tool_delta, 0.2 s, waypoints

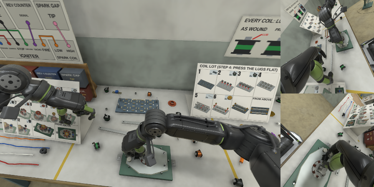R -15 531 221, 21 98 -1, -97 21 7, 10, tips 15 29 124, 15 64 125, 7 45 63, -10 43 56, -22 41 51. L -219 378 277, 0 100 -1, -96 0 -27, 37, tips 15 -11 114, 15 -83 115, 6 -43 74, -10 -40 66, -21 -39 60. Base. Head 6 41. Camera 1383, 0 66 75, 100 0 0

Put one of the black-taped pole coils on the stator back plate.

R499501503500500500499t500499500i500501500r500500500l501500500 L500500500500500500501t500500500i500500500m500500500l500500500 B500500500 E501500
